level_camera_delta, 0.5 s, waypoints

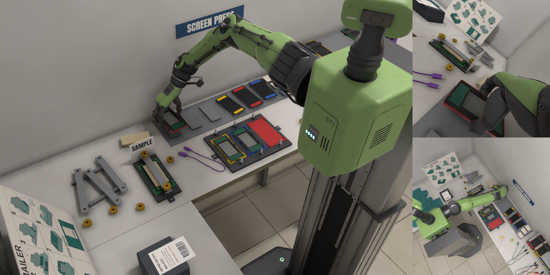R -149 1059 1191, -1 100 1, -80 0 -61, 66, tips 15 4 125, 24 86 126, 7 86 125, -10 43 56. Base. Camera 1128, 0 70 71, 100 1 0

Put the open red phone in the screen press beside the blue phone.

R498500499500500500485t500513500i500493500m500493499r500500500 B468500500
